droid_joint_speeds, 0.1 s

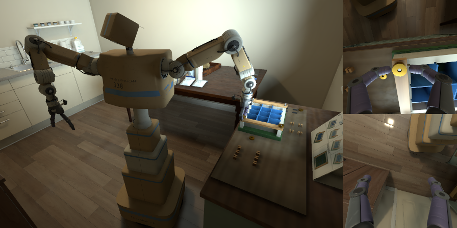R joints -39 136 19 129 -46 9 67, 295 -367 148, 0 0 -100, 0 100 0, 126, tips 0 -74 146, 0 74 147. L joints 10 122 -120 99 18 22 62, -89 657 99, 0 0 -100, -94 33 0, 36, tips 0 27 130, 0 -26 130. Torso joints 522. Base. Camera 970 546 713, -82 -28 -49, -29 96 -6

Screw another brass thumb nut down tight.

[0.00, 0.00, 0.00, 0.00, 0.00, 0.00, 0.00, 0.00, 0.000, 0.000, 0.000, 0.000, 0.000, 0.000, 0.48, 0.17, -0.01, 0.06, -0.49, -0.04, 1.94, 0.71, 0.000, 0.000, 0.000, 0.000, 0.000, 0.000, -0.001, 0.000, 0.000, 0.00]
